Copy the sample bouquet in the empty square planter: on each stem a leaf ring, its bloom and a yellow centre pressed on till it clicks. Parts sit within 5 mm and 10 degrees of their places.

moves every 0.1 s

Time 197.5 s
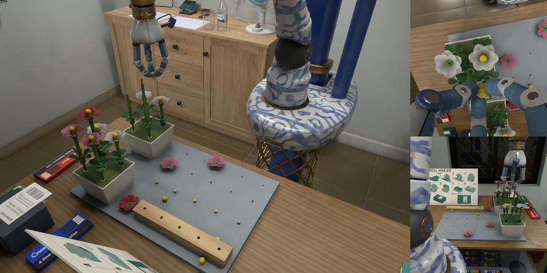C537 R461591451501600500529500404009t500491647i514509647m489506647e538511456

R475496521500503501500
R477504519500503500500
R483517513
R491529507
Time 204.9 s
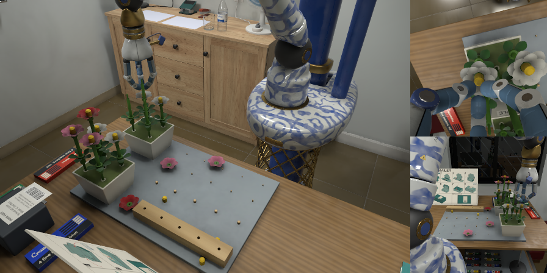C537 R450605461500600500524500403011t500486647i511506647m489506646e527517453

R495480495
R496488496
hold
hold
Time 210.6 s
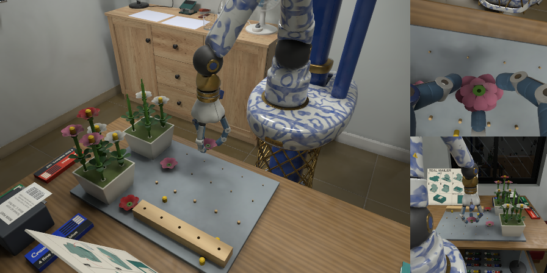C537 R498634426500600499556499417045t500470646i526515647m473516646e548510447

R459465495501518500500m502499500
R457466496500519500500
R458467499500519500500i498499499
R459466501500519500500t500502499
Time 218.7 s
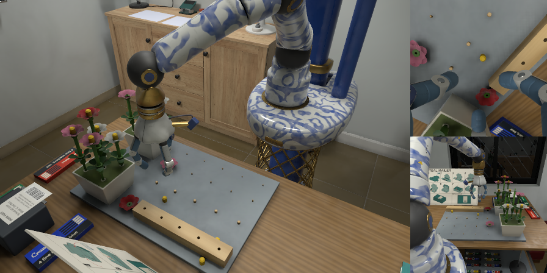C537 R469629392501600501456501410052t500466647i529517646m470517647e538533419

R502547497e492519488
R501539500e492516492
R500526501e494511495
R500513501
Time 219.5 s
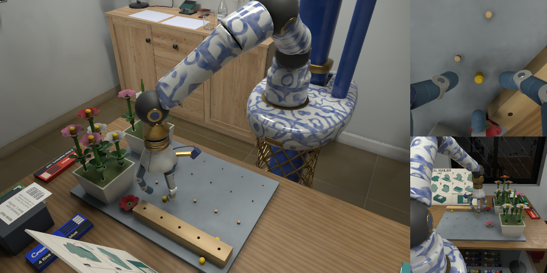C537 R470647391500600500456501410052t500466647i529517646m470517647e534541415

R500509500t500505500i496498500m505497500
R500513500t500505500
R500515501t500505500i496498500m505497500
R500512501t500505500i496498500m505497500
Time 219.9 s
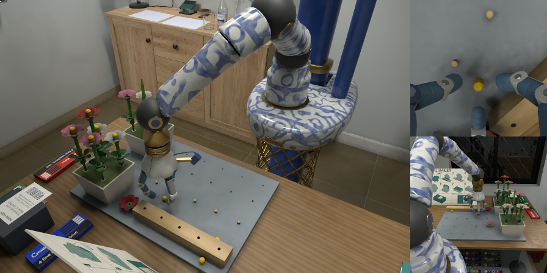C537 R470652391500600501456501410042t500472647i526515646m475514647e533544414

R500509500t500505500i496498500m505497500
R500505500t500505500i496498500m505497500
Rt500505500i496498500m505497500
Rt500505500i496497500m505497500
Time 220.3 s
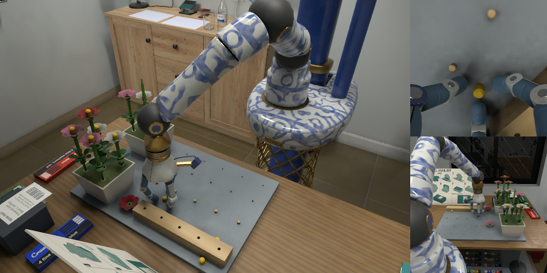C537 R470655391500600501456501410030t500478647i521513646m481511647e532545413

Rt500505500i496497500m505497500
Rt500505500i496497500m505497500
Rt500505500i496498500m505497500
Rt500505500i496498500m505497499
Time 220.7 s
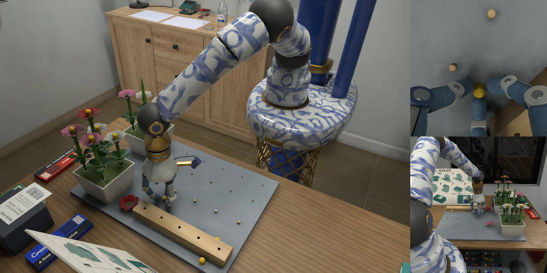C537 R470655391500600500456501410017t500484647i517509647m487508647e532545413

Rt500505500i496498500m505497499
Rt500505500i496498500m505497500
Rt500505500i495497500m504497500
Rt500502498i497498498m503498498
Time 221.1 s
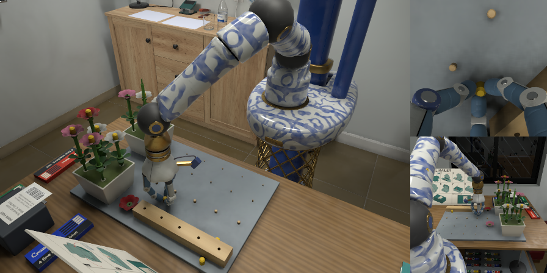C537 R470655391500600500456500410010t500488648i514508647m491506648e532545413

hold
hold
Rt500502499
hold
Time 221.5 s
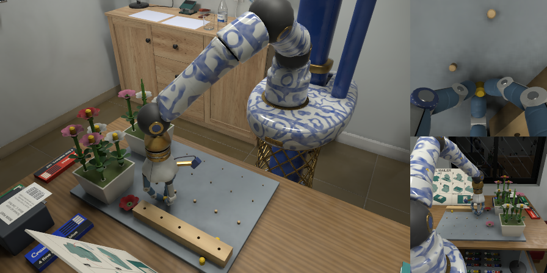C537 R470655391500600500456501410010t500488646i514508646m491505647e532545413

hold
R500487500
R500473500
R500461501
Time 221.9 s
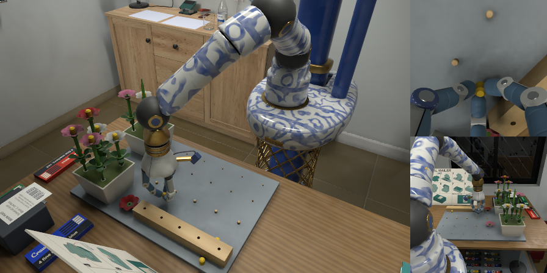C537 R470649391500600500456500410010t500488647i514508646m491505647e534542415

R498454503e511479510
R495451509e509479513
R492452515e505480516
R486458524e500482517
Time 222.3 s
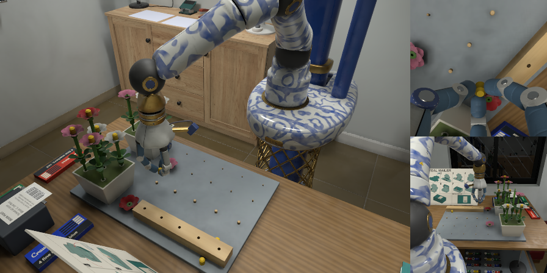C537 R468628395500600500456500410010t500488647i514508646m491505647e538532421

R482463531e495485518
R480469535
R479472538
R478473539
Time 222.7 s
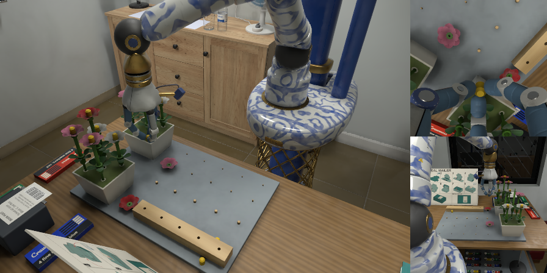C537 R460613410500600500456500410010t500488647i514508646m491505647e535526429

R478474540
R478475540
R479475539
R479474539
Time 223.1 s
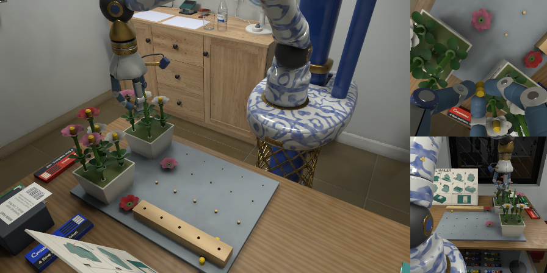C537 R450602427500600500456500410010t500488647i514508646m491505647e529523437

R479475538e486501513
R481478534
R484482528
R488488522
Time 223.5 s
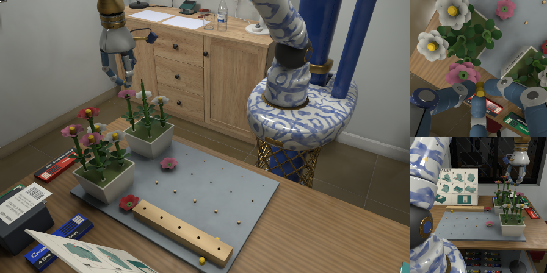C537 R442592442500600500456500410010t500488647i514508646m491505647e523523443

R491495516
R495504509
R498511504
R500509501
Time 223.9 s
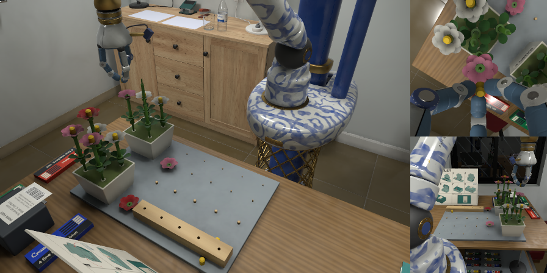C537 R439593447501600500456500410010t500488647i514508646m491505647e520524445

hold
hold
hold
R505506501
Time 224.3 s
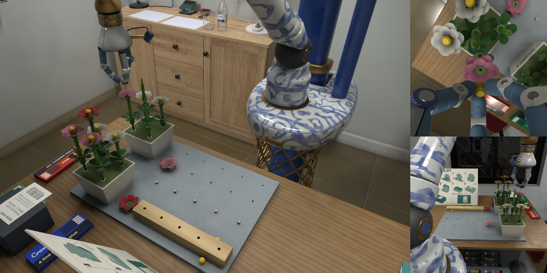C537 R440594447500600500456500410010t500488647i514508646m491505647e520524445

R509512501
R505514500
R499515500
R496511500
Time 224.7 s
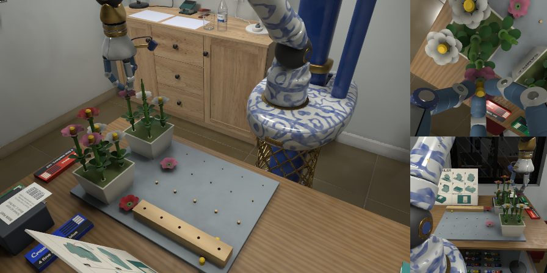C537 R441601447501600500456500410010t500488647i514508646m491505647e521524444

R497506500
R498504500
R498503500
R499502500
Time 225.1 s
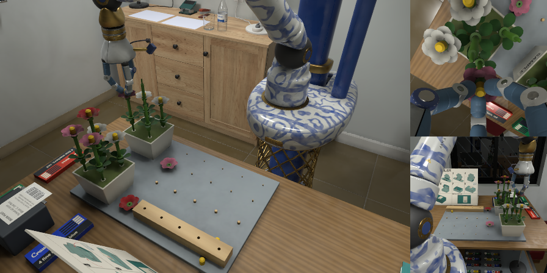C537 R440602447500600500456500410010t500488647i514508646m491505647e520525444

R500501500
hold
R501500500
hold
hold
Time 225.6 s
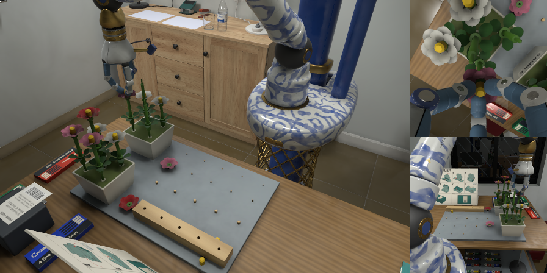C537 R440603447500600500456500410010t500488647i514508646m491505647e520525444

hold
Rt500501500i499499500m502500499
R500501500t500499500i499500500m501500500
Ri501501500m499500500
Rt500498500i501501500m498501500
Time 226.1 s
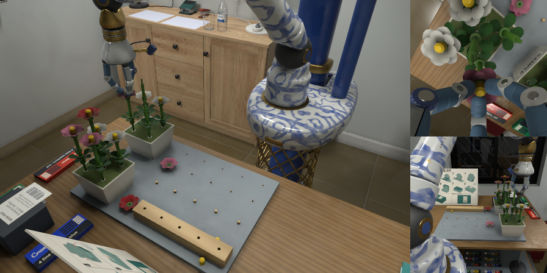C537 R440603447500600500456500410011t500487647i514508647m490506647e520525444

Rt500498500i502501500m498501500
Rt500497500i503501500m497502500
Rt500496500i502501500m495503500
R501499500i500501500
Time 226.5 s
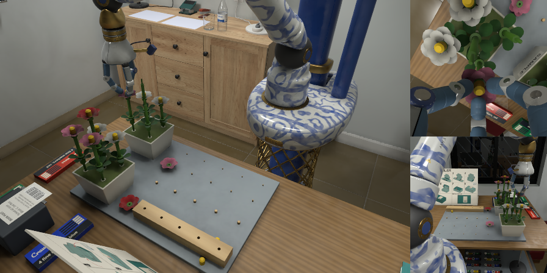C537 R440603447500600500456500410017t500484647i517509647m487507647e520525444

R502493500
R502487499i499500500
R501490499
hold
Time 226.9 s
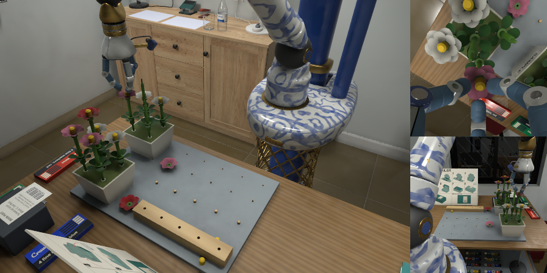C537 R441599447500600500456500410021t500482647i516510647m484509647e521524444

hold
hold
Rt500505500i496497500m505498500
R500501500
Rt500506500i496497500m505497500
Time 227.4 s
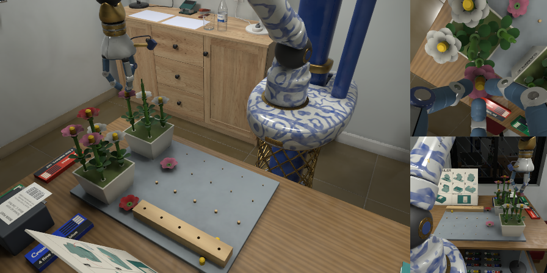C537 R441600447500600500456500410014t500485647i513508647m487508647e521524444

R500501499t500505500i495497500m505497500
Rt500503498i497498498m503498498
R500501499t500509496i488494494m511493494
R500503500t500502499i498499499m502498499
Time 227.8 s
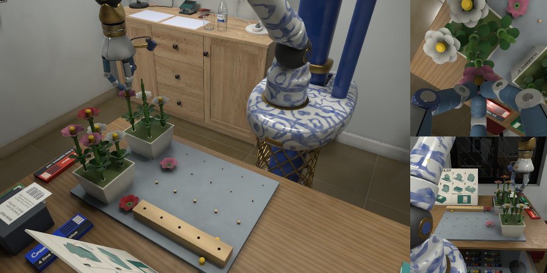C537 R441600447500600500456500410001t500491645i508504645m493504645e521524444

R500505500t500505498i493496497m507496497e500503496
R500507500t500501500i499499500m502499500
R500509500m502499499
R500511500t500503499i496498498m504498498
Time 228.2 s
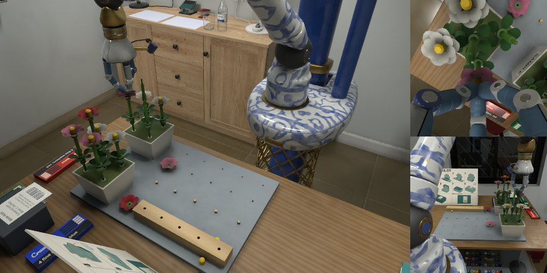C537 R441602447500600500456500410000t500492645i507504645m493504645e521525443

R500511499m505497497
R500511499t500503499
hold
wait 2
R500505499
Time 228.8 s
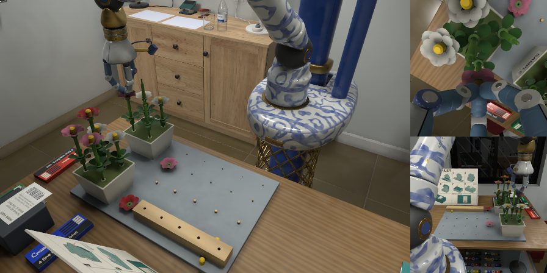C537 R441602447500600500456500410000t500493645i508505645m493505645e521525443

R500500499
R500499500
R501499500
R500499500
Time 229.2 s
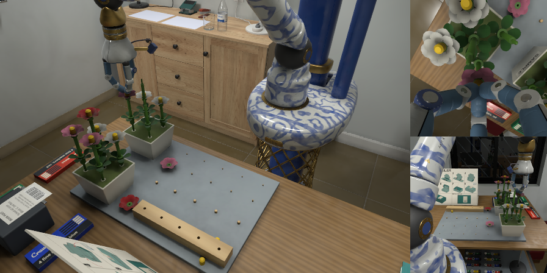C537 R441602447500600500456500410000t500492645i508504645m493504645e521525443

R500498500
hold
R500499500i495497497
R500498500t500498501i501501501m498501501
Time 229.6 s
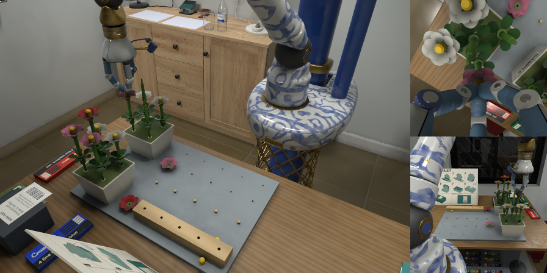C537 R441601447500600500456500410000t500492645i507504645m494504645e521525443

R500498500
hold
hold
hold
